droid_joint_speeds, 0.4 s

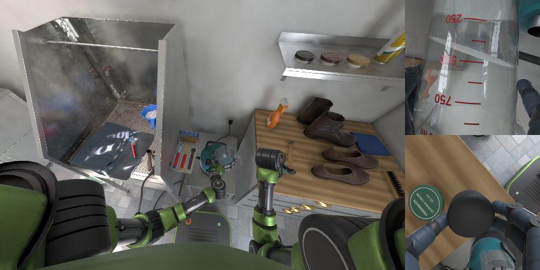R joints -1 -12 138 -40 -95 -157, 366 -326 986, -11 -27 -96, -74 66 -10, 52, tips 0 -37 145, 12 32 146, -12 30 146. L joints -55 -5 87 -67 -66 -1, 490 -106 851, 83 -48 -30, 40 87 -28, 117, tips 0 69 147, 12 -64 147, -12 -68 148. Torso joints 655. Base. Head 5 55. Camera 104 5 1650, 57 5 -82, 9 -100 0

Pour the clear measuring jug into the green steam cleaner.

[0.00, 0.00, 0.00, 0.00, 0.00, 0.00, 0.71, 0.000, 0.000, 0.000, 0.000, 0.000, 0.000, 0.000, 0.000, 0.000, 0.10, 0.39, -0.58, -0.12, -0.03, 0.21, 0.18, 0.000, 0.000, 0.000, 0.000, 0.000, 0.000, 0.000, 0.000, 0.000, 0.000, 0.000, 0.000, 0.000, 0.00, 0.00]
